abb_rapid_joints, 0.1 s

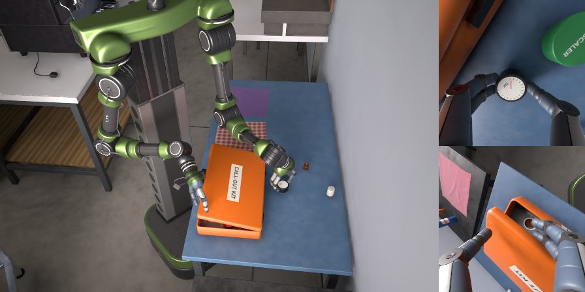R joints -33 -28 132 130 55 53, 415 -142 132, 47 -8 -88, -87 15 -47, 66, tips 0 -42 145, 12 41 147, -12 41 147. L joints -7 3 99 -40 -96 -100, 489 242 28, 0 0 -100, 18 98 0, 46, tips 0 32 145, 12 -30 146, -12 -32 146. Torso joints 673. Base. Camera 1193 -591 1334, -58 41 -70, 61 79 -5
T_ROB_R: MoveAbsJ [-32.9,-27.7,132.3,130.0,55.4,52.8], vmax, fine, tool0;
T_ROB_R: g_MoveTo 66.4;
T_ROB_R: Set_thumb [0.0,-42.5,145.5];
T_ROB_R: Set_index [11.5,41.0,146.6];
T_ROB_R: Set_middle [-11.5,41.1,146.6];
T_ROB_L: MoveAbsJ [-7.0,2.6,98.6,-40.2,-96.4,-100.0], vmax, fine, tool0;
T_ROB_L: g_MoveTo 45.7;
T_ROB_L: Set_thumb [0.0,31.9,145.1];
T_ROB_L: Set_index [11.5,-29.7,146.4];
T_ROB_L: Set_middle [-11.5,-32.1,146.5];
Set_torso [672.7];
Set_base [0.0,0.0,0.0];

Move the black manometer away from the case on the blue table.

T_ROB_R: MoveAbsJ [-33.0,-27.5,132.3,129.8,55.8,53.1], vmax, fine, tool0;
T_ROB_R: g_MoveTo 65.3;
T_ROB_R: Set_thumb [0.0,-42.2,145.5];
T_ROB_R: Set_index [11.5,41.5,146.6];
T_ROB_R: Set_middle [-11.5,39.3,146.5];
T_ROB_L: MoveAbsJ [-7.0,2.7,98.6,-40.2,-96.5,-100.1], vmax, fine, tool0;
T_ROB_L: g_MoveTo 29.9;
T_ROB_L: Set_thumb [0.0,15.3,140.7];
T_ROB_L: Set_index [11.5,-18.6,143.7];
T_ROB_L: Set_middle [-11.5,-19.1,143.7];
